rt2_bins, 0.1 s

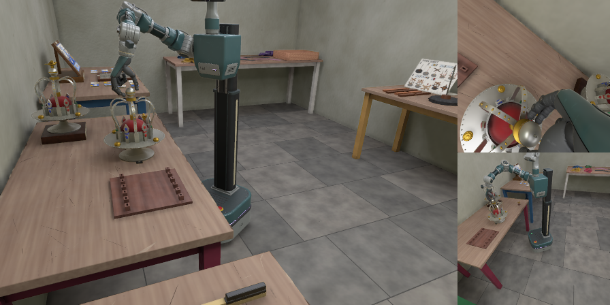R 585 -37 1023, -31 23 -92, 73 -56 -38, 43, tips 15 18 124, 24 76 125, 6 76 126, -10 40 63, -22 39 58. Base. Camera 1420 993 1308, -77 -49 -40, -55 84 3

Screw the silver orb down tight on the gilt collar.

0 128 129 128 128 128 170 140 128 128 128 128 128 128 128 128 128 128 128 128 128 128 128 128 128 128
